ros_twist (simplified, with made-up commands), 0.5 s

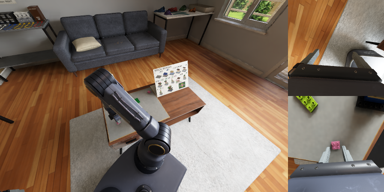R 437 -182 478, 0 0 -100, -99 13 0, 38. L 421 438 597, 0 0 -100, 0 -100 0, 110. Base. Head -49 50. Camera 24 -57 1244, 42 -48 -77, -75 -66 0

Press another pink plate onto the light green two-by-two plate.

right_twist: {linear: {x: 0.000, y: -0.002, z: -0.002}, angular: {x: 0.00, y: 0.00, z: 0.00}}
right_gripper: {position: 0.038}
left_twist: {linear: {x: 0.000, y: 0.000, z: 0.000}, angular: {x: 0.00, y: 0.00, z: 0.00}}
left_gripper: {position: 0.110}
cmd_vel: {linear: {x: 0.000, y: 0.000}, angular: {z: 0.000}}
head: {pan: 0.00, tilt: 0.00}
